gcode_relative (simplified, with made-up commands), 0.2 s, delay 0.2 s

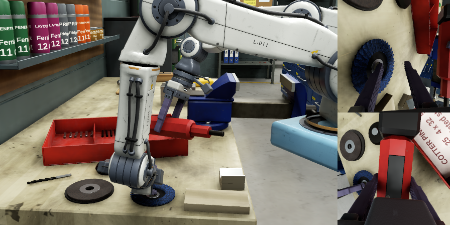R 752 287 120, 1 41 -91, 43 -83 -37, 55. L 619 392 37, 65 -55 -53, 41 -34 85, 42. Camera -110 771 444, 83 -48 -27, -50 -86 0

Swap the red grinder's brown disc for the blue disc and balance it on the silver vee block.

T1 G91 G1 X0.0 Y0.0 Z0.0 A0.0 B0.0 C0.0 S45.2
T2 G91 G1 X-18.4 Y13.0 Z0.0 A0.0 B0.0 C0.0 S43.0
